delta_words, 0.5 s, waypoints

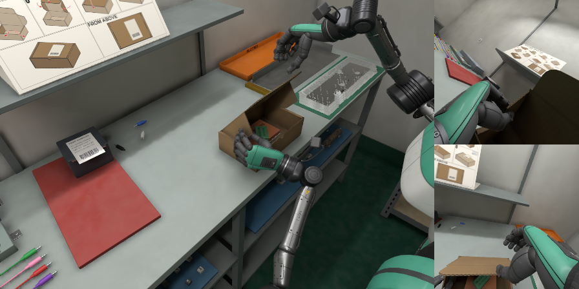R 170 382 746, -42 91 0, -40 -19 90, 44, tips 15 18 124, 21 76 125, 4 76 125, -12 76 122, -27 79 109. L 55 550 654, -45 -4 89, 85 29 45, 0, tips 16 -36 124, 19 -51 125, 5 -48 123, -12 -52 120, -27 -59 109. Base. Camera 1470, -2 67 74, 100 3 0

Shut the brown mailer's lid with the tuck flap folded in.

R left 55 down 15 near 20 ccw 14 tipright 17 open 1t500500500i500501501r500500500l500500500 L left 2 down 3 near 1 tipnear 1t494482493i501515493m499501500r501499501l500500500
